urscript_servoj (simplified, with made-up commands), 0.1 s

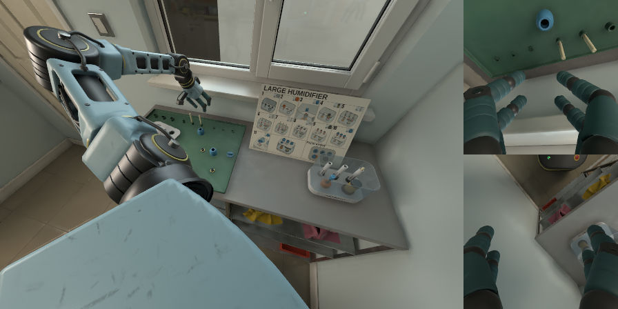R joints -40 134 58 106 -57 89 140, 431 -197 335, 0 0 -100, 0 100 0, 112, tips 19 -66 131, 19 66 131, -19 66 131, -19 -66 131. L joints 36 114 -62 88 -65 46 83, 359 665 166, 36 11 -93, -33 94 -1, 38, tips 19 27 131, 19 -27 131, -19 -27 131, -19 27 131. Torso joints 750. Base. Head 54 52. Camera 96 62 603, 36 50 -79, 81 -59 0
right: servoj([-0.7019, 2.3390, 1.0165, 1.8492, -0.9939, 1.5450, 2.4458])
right: rq_move(0)
right: set_thumb([0.019, -0.066, 0.131])
right: set_index([0.019, 0.066, 0.131])
right: set_middle([-0.019, 0.066, 0.131])
right: set_ring([-0.019, -0.066, 0.131])
left: servoj([0.6263, 1.9839, -1.0902, 1.5421, -1.1391, 0.8023, 1.4556])
left: rq_move(169)
left: set_thumb([0.019, 0.027, 0.131])
left: set_index([0.019, -0.027, 0.131])
left: set_middle([-0.019, -0.027, 0.131])
left: set_ring([-0.019, 0.027, 0.131])
set_torso([0.750])
set_base([0.000, 0.000, 0.0000])
set_head([0.9411, 0.9073])

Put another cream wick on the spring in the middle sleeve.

right: servoj([-0.7023, 2.3395, 1.0161, 1.8483, -0.9945, 1.5454, 2.4452])
left: servoj([0.6405, 1.8998, -1.1536, 1.3635, -1.0781, 0.7969, 1.3113])
left: rq_move(167)
left: set_index([0.019, -0.028, 0.131])
set_base([0.000, 0.000, 0.0002])
